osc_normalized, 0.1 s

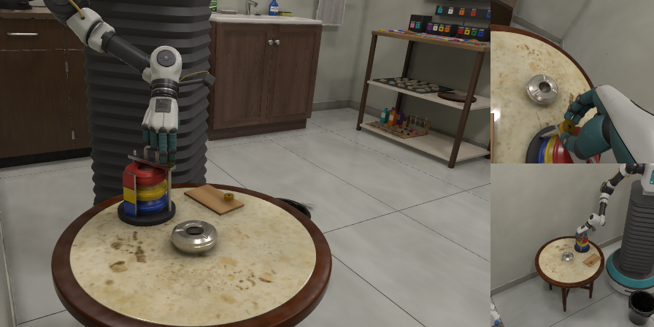R 239 -509 657, 0 0 -100, 29 -96 0, 19, tips 15 29 124, 24 63 125, 7 64 125, -10 40 64, -21 39 58. Base. Camera 582 -1371 1030, -17 91 -38, 98 21 6

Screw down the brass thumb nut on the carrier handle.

[0.002, -0.001, 0.002, 0.001, -0.001, -0.146, 0.91, 0.000, 0.000, 0.000, 0.000, 0.000, 0.000, -0.002, -0.006, 0.000, 0.000, 0.000, -0.008, 0.000, 0.000, 0.000, 0.000, 0.000, 0.000]
